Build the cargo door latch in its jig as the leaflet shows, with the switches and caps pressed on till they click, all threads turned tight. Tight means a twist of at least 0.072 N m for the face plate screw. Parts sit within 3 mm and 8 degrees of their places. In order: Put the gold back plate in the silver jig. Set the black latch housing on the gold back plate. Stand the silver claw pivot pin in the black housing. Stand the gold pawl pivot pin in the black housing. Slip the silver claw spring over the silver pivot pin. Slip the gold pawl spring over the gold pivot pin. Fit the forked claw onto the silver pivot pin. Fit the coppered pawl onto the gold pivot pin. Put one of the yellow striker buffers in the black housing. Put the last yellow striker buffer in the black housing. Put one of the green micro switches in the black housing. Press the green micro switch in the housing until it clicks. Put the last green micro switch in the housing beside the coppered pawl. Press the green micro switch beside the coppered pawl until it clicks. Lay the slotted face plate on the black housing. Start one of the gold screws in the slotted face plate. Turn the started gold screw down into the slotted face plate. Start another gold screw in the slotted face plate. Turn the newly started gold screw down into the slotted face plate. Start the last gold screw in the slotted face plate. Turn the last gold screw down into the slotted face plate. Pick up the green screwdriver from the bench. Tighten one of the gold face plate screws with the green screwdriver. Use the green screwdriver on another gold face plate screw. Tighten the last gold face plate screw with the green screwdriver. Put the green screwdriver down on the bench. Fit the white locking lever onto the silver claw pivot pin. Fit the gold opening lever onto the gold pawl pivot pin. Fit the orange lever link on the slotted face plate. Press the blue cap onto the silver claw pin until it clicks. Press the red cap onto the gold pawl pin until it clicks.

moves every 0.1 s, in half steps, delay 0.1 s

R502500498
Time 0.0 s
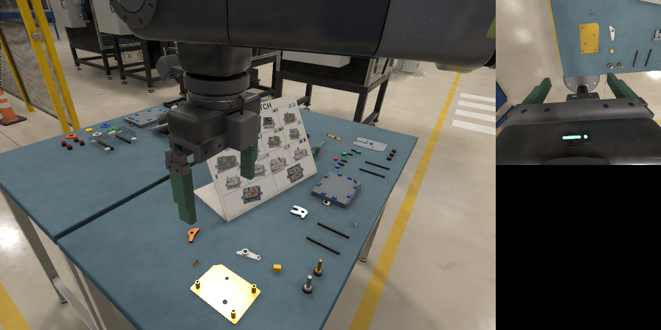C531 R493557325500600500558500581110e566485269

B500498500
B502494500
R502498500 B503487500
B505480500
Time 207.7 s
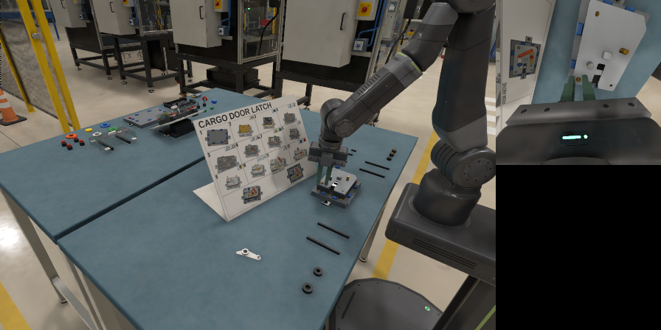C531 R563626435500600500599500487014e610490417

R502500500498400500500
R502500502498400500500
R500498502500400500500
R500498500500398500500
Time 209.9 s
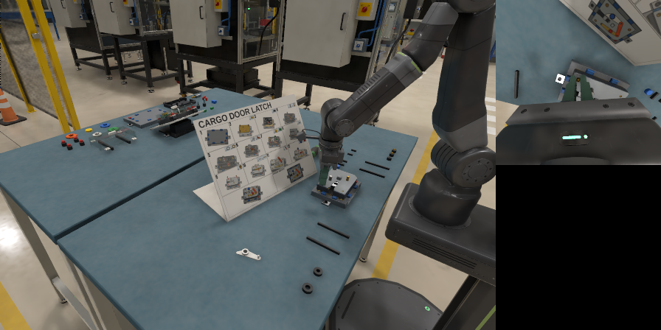C531 R562626435500600500533500594007e610490417

R502500500500600500500
R502500500500600500500
R502500500500600500500
R502500500500600500500
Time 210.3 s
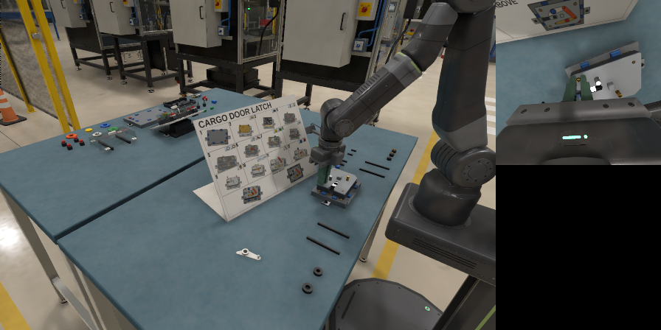C531 R562626435500600500589500545007e610490417

R502500500500602500500
R502500500500602500500
R502500500500600500500
R502500500500600500500
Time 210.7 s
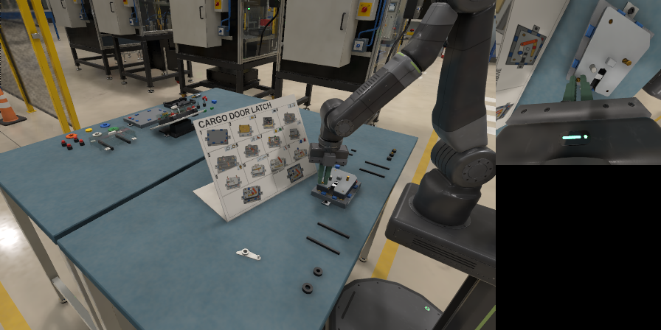C531 R563626435501600500595499470007e610490417

R502500500500600500500
R502500500500602500500
R502500500502602500500
R502500500502584500500
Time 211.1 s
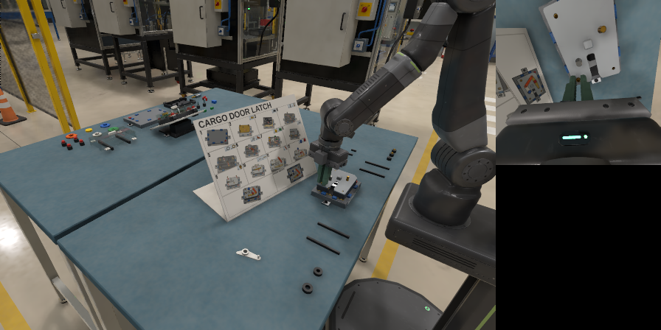C531 R563626435500600500556499417008e610490417

R500500500500544500500
R500500500500514500500
hold
R500500500500500502500
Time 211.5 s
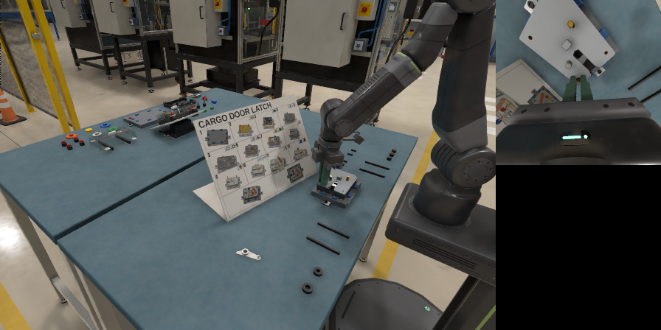C531 R563626435501600500520500402008e610490417

hold
hold
R500500500500500500510
R500500500500500500505
hold
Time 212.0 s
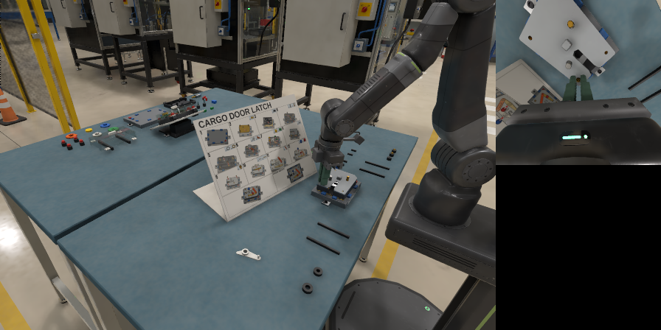C531 R563626435500600500520500402008e610490417

hold
R502500500
hold
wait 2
R502472500
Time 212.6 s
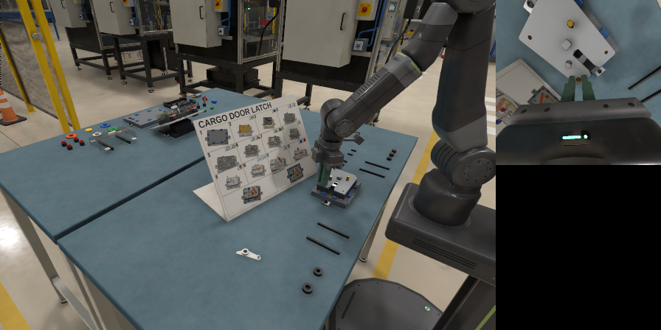C531 R562626435500600500520500402013e610490417

R507446507500496500500
R539448531500482500500
R572468559500466500500
R590486575500456500500
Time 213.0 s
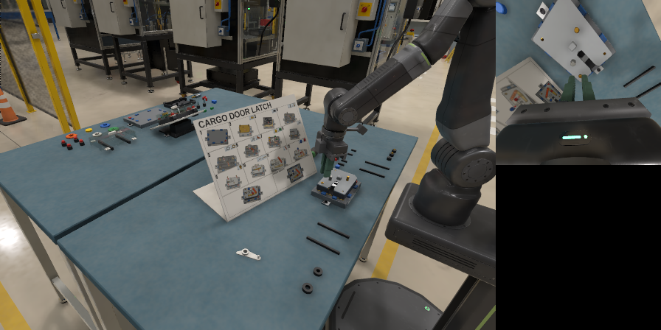C531 R566618438500600500526500403013e620487418

R596496579500452500500
R597500582500450500500
R597500582500450498500
R597500582502450498500
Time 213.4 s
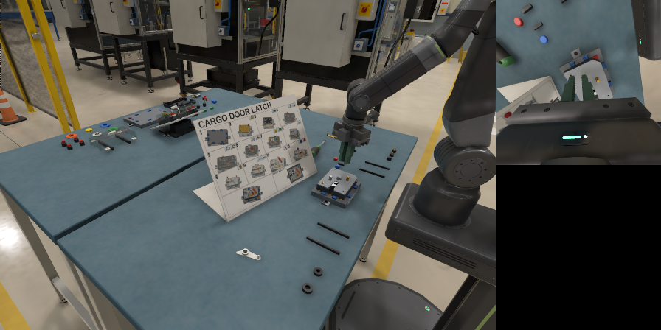C531 R589616457499600499562500421013e634484423

R597500582502450500500
R597500582502450498500
R597500582502450498503
R597500582502450498500
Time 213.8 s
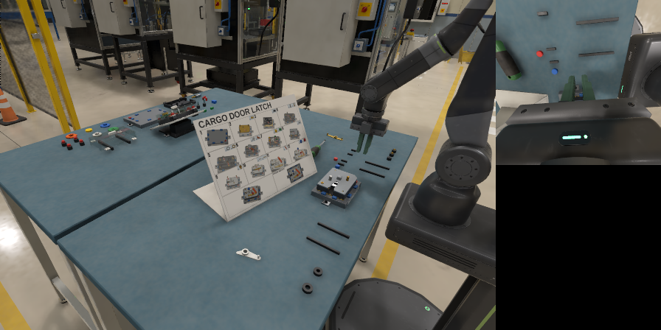C531 R610616475499600499586500450013e638484428

R599502582502450498500
R597502582502450498500
R597500582502450498500
R597500582502450496500
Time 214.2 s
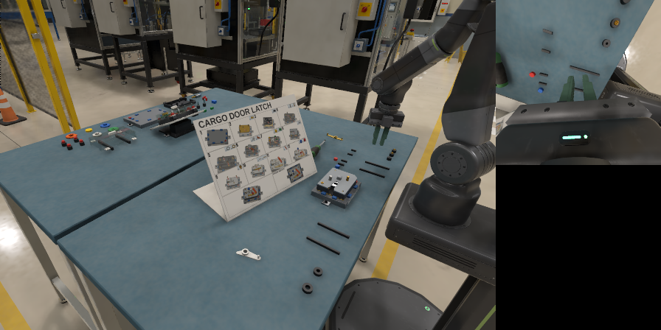C531 R631616493499600499599501485016e641485438

R594504579502452496500
R577524565500462498500
R557546547500472498500
R529550525502484498500
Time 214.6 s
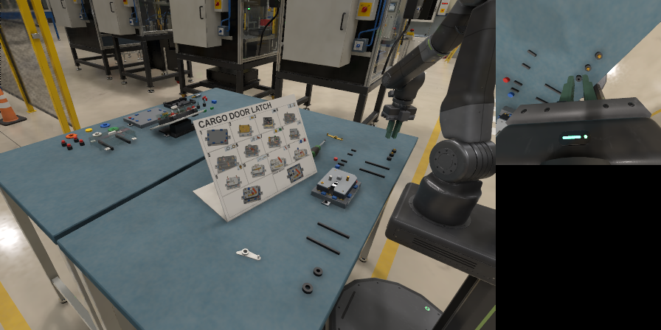C531 R648618507499600499599501514016e643488449

R509540509
R500522500
R498506498500500498500
R500500498
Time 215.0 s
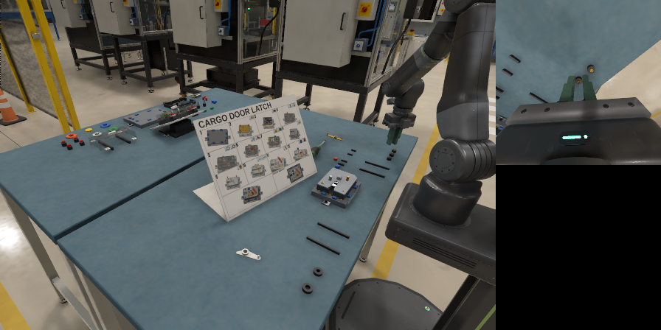C531 R652627510500600500598500521016e643492459

hold
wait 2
R498498498
R496498496
hold
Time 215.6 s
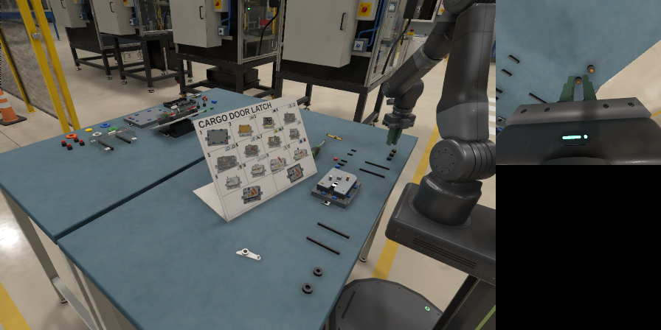C531 R652627510500600500598500521016e643492459

hold
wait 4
R504514480
R508528465
R505532472
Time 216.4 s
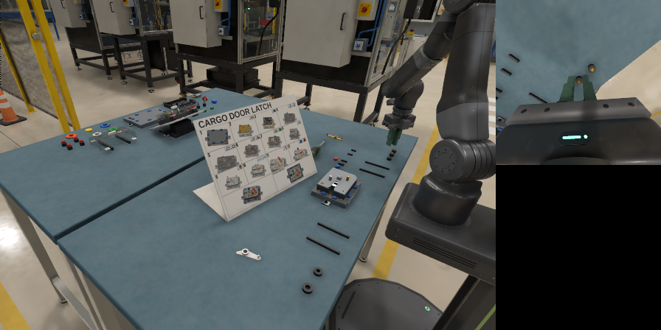C531 R652628509500600500598500521016e643492459

R502530486
R501520494
hold
hold
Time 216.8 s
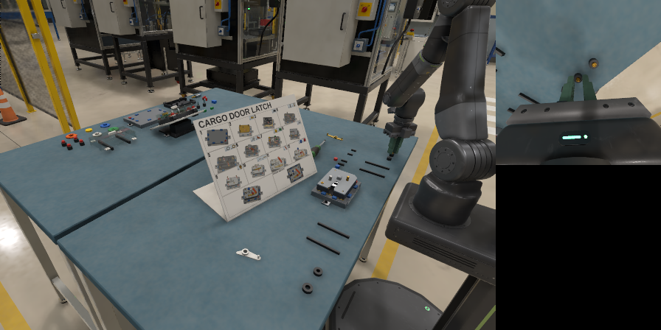C531 R653634505500600500598500521016e642494463

R498498498500500500484
R498500498
hold
hold
R500498498
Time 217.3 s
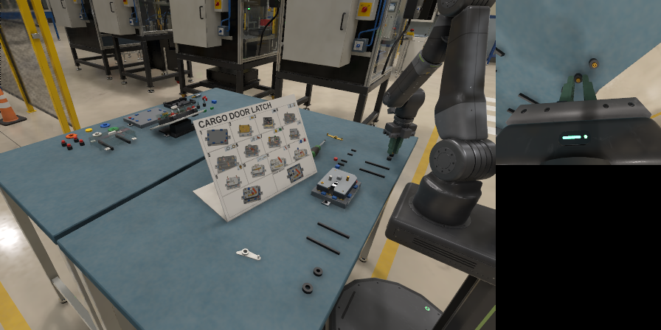C531 R653634505500600500598500521008e642494463

hold
hold
hold
R500472498
R498444498500498500500
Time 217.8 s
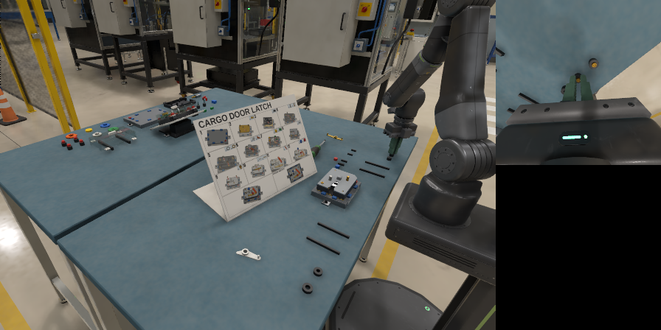C531 R653632505500600500598500521008e643493461

R489424491500484500500
R478422483500468500500
R463444474500446500500
R452474464500426500500
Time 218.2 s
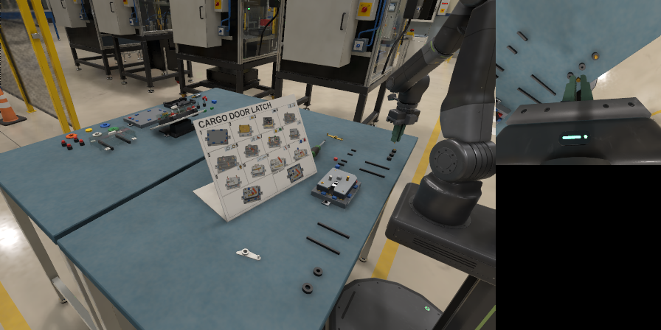C531 R648617502500600500589500545008e644487444

R448492462500418500500
R446498462500418500500
R446498462500418502500
R448500462498418502500
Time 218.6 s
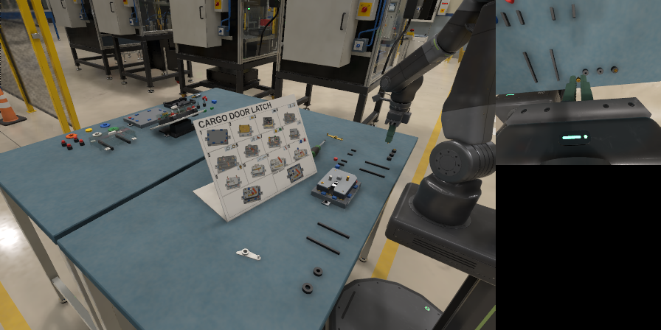C531 R638616494501600500553499585008e642485438

R448500462500418500500
R446500462500418500500
R448498462500418502500
R448500464498418502500
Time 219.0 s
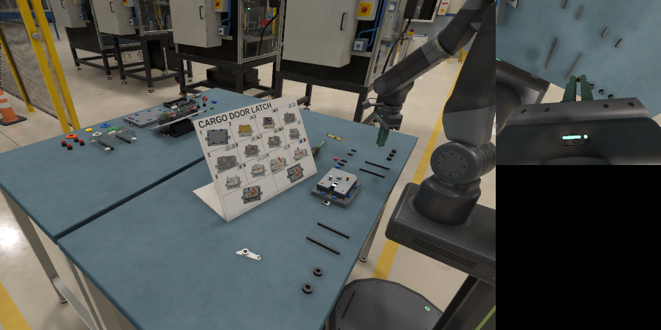C531 R625616485501600500484500599008e640484431

R448500464500418502500
R446500462500418500500
R448498462500418500500
R448500462498418502500
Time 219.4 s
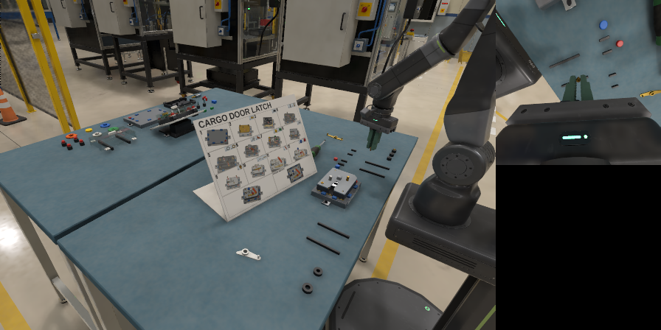C531 R615616478501600501434500575008e639484428

R448500464498418502500
R446500464500418502500
R446500462500418502500
R448500462500418500500
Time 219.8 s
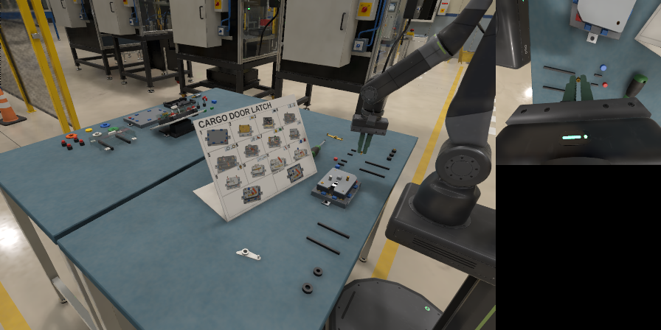C531 R603616469500600500402500522008e637484425

R448500464498418500500
R448500464498418502500
R448500464500420502500
R448500464500420502500
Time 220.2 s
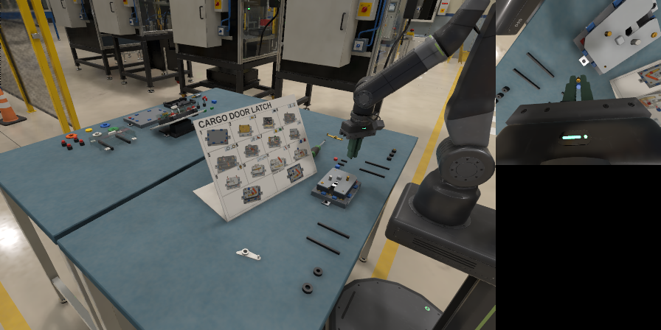C531 R590616460500600501412501453008e633484423

R452504466498426500500
R459510471498436500500
R474520481500456502500
R489528491500478502500
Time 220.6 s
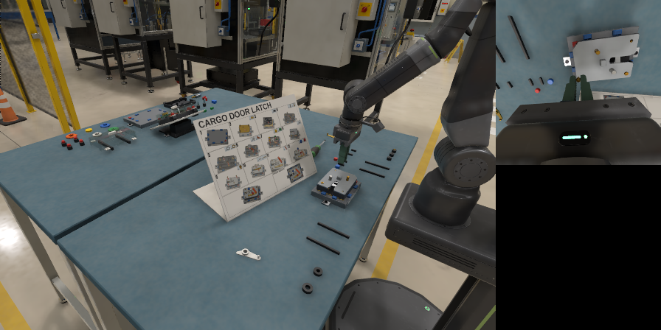C531 R581619454500600500443500418008e626486423

R496520498
hold
R502498500500500500500
hold
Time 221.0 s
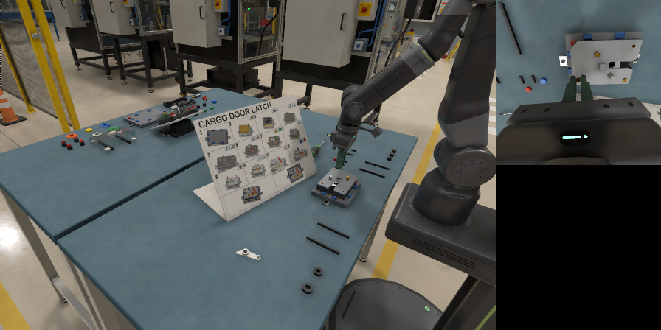C531 R581621454500600500446500416008e623486424

hold
hold
hold
hold
hold
hold
R502500500
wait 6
R500502502
R498504504
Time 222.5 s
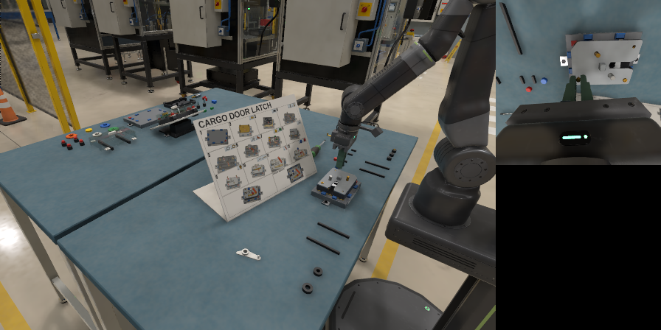C531 R581622454500600500446500416008e623486424

R493504505
R493504505500502500500
R493506505
R494506503
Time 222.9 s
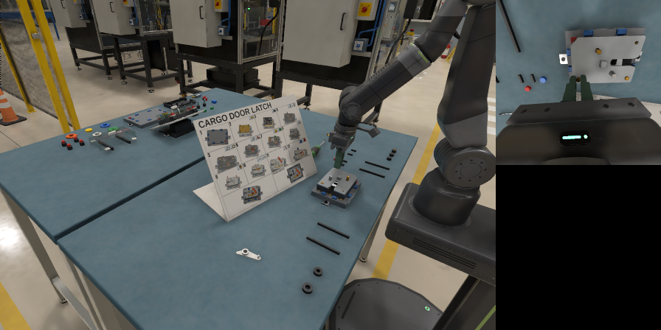C531 R579622455500600500445500416008e621487425

R496504504
R498504502
R500508500
R502508500
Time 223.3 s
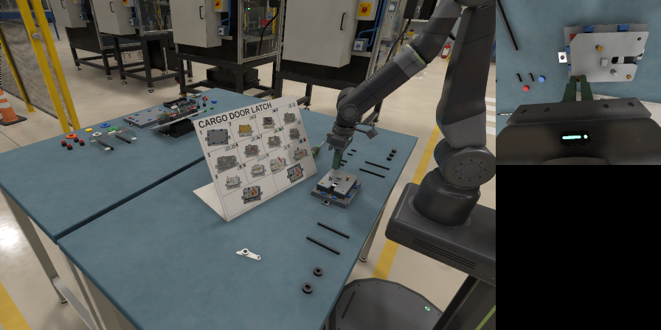C531 R578624455500600500445500416008e619488426

R502508500
R502508500
R500506500
R500500500
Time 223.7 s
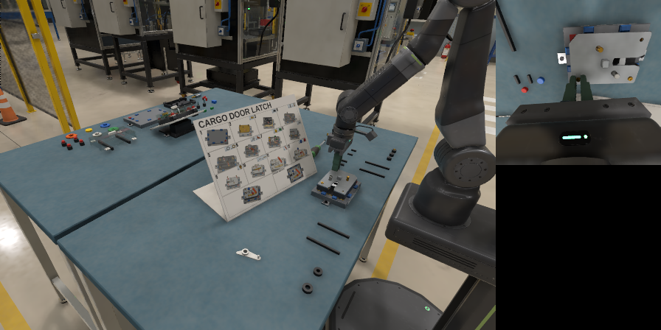C531 R579625455500600500445500416008e617488426

hold
hold
hold
hold
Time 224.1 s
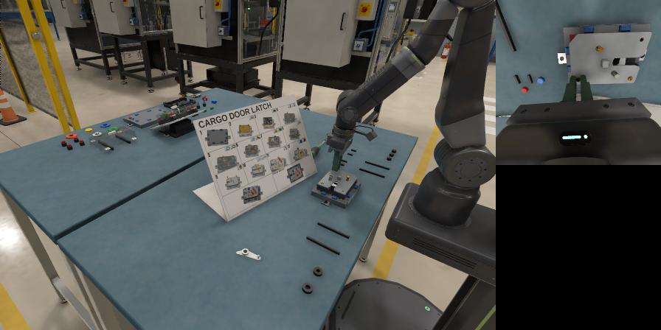C531 R579625455500600500445500416008e617488426

hold
R500500500500546500500
R500502500500592500500
R500502500500608500500
R500502500500608500500
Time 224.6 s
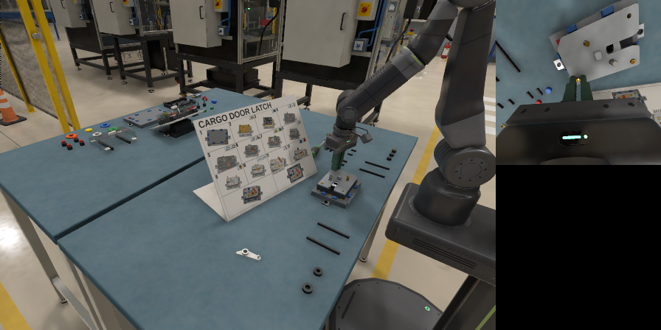C531 R579625455500600500410500457008e617488426

R500502500502608500500
R500502500502608500500
R500502500500608500500
R500502500500608502500
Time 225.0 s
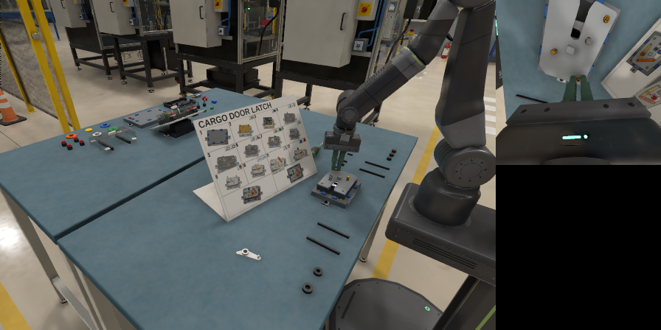C531 R579625455500600500407500537008e617488426

R500502500500608500500
R500502500500608500500
R500502500500608500500
R500502500500608500500
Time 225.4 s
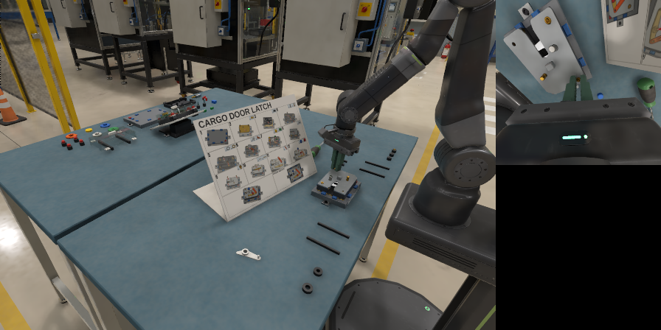C531 R579625455500600500455500589008e617488426

R500502500500608500500
R500502500500608500500
R500502500500608500500
R500502502500608500500
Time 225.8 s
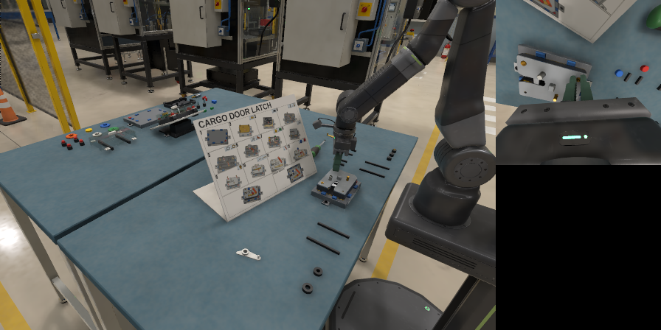C531 R579625455501600500545500589008e617488426

R500502502500608502500
R500502502502608500500
R500502500500608500500
R500502500500608500500
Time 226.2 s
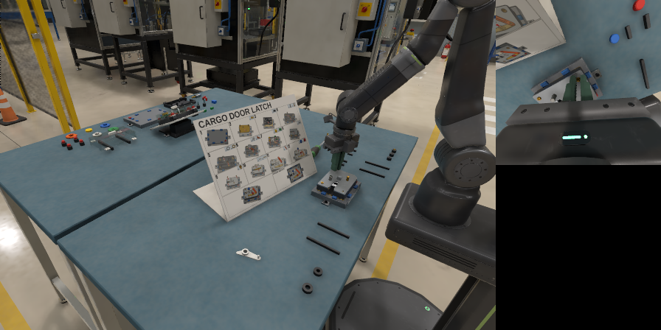C531 R579625455500600500596500528008e617488426

R500502500500608500500
R500502500500608500500
R500502500502608500500
R500502500502608500500
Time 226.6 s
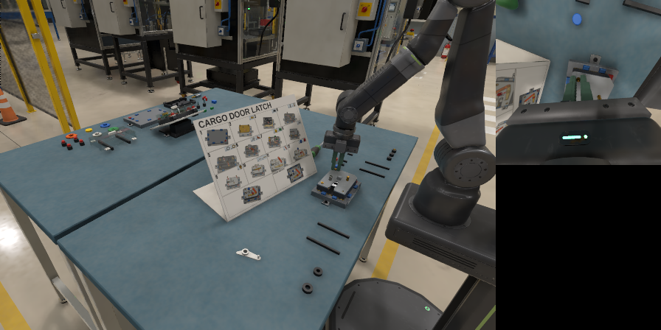C531 R579626455500600500590499457008e617488426

R500502500500608502500
R500502500500608502500
R500502500500608500500
R502502500500600500500
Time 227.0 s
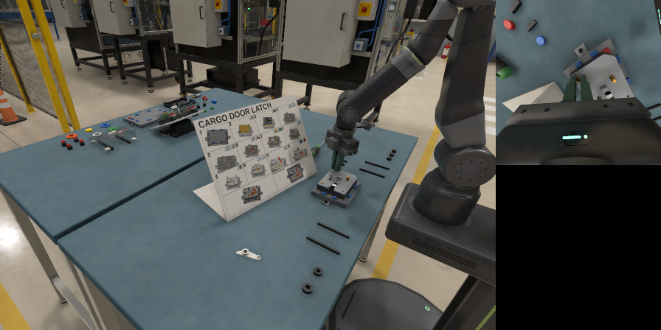C531 R579626455500600500520500402008e617488426

R502502500500562500500
R502502500500522500500
hold
hold
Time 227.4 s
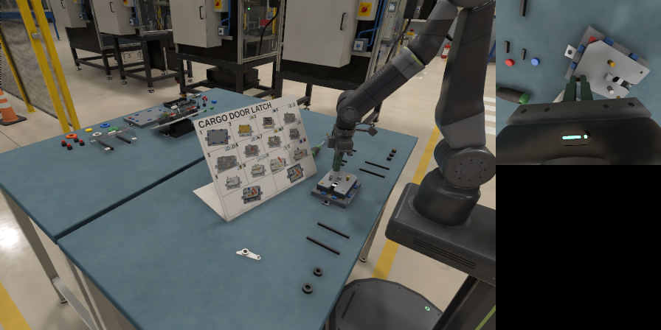C531 R579626455500600500491500400008e617488426

R500502500500498500510
R500502500500498500506
hold
hold
R502498500500492500500
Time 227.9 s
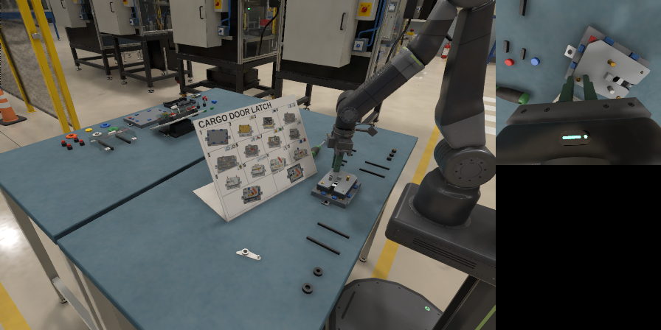C531 R578626455500600500492500400014e617488426

R502498500500454500500
R502498500500412500500
R502498500500394500500
R500498500500392500500
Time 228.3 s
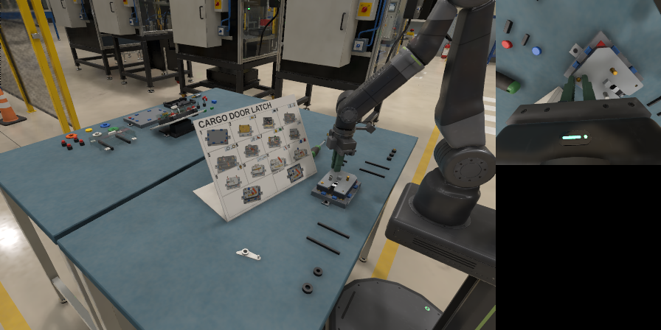C531 R578626455500600500536500407014e617488426

R500500500500392500500
R502500500500392500500
R502500500500390500500
R502498500500390500500
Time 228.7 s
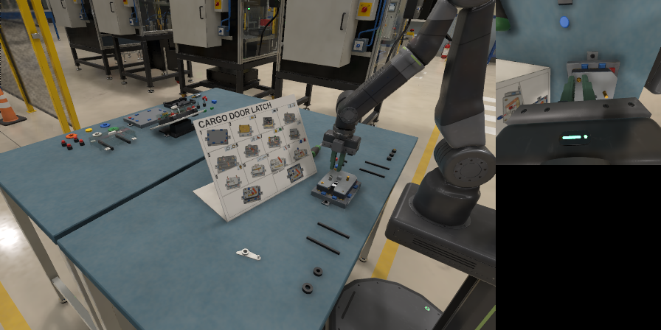C531 R578626456500600500593500464014e617488426

R500498498500392500500
R500500498500392500500
R502500500500390500500
R502500500500390500500
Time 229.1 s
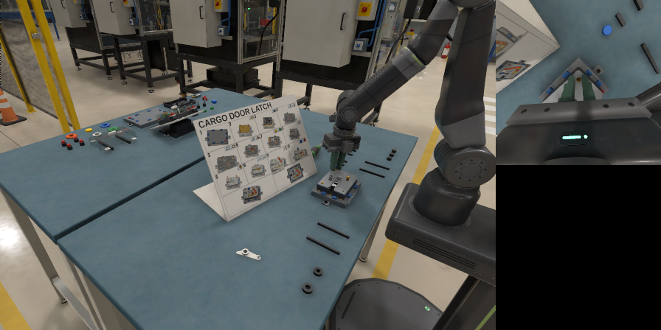C531 R578626455500600500589500545014e617488426

R502500500500392500500
R502500500500392500500
R500498500500392500500
R500498500500392500500
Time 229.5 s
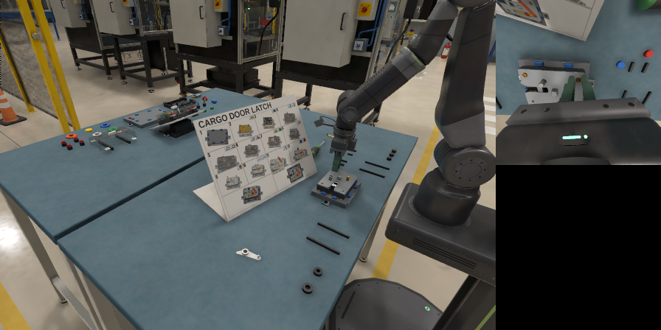C531 R579626456500600500527500596014e617488426

R502500500500390500500
R502500500500390500500
R500500498500392500500
R500500500500392500500
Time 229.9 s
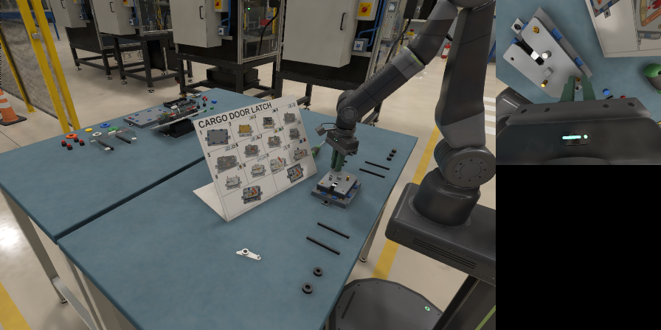C531 R579626456500600500447500585014e617488426

R502500500500392500500
R502498500502390500500
R500498500502390500500
R500500500500392500500
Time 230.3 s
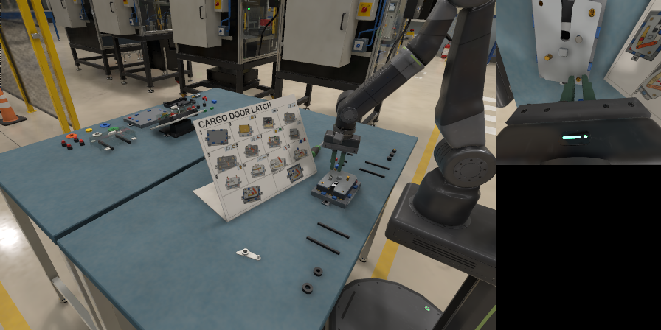C531 R579625456500600500402500518014e617488426

R502500500500392500500
R502498500500392500500
R500498498500390500500
R500500498500398500500
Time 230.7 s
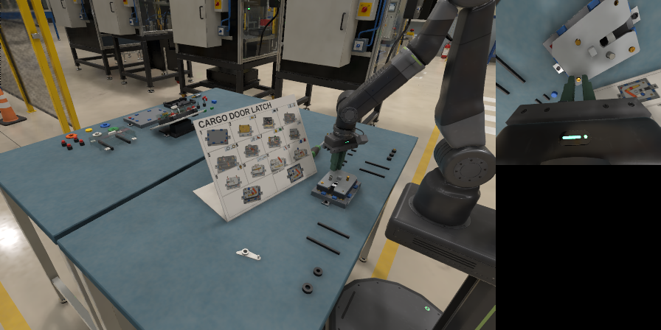C531 R579625456500600500420500439014e617488426

R502500500500438500500
R502500500500478500500
hold
R500500500500502500486
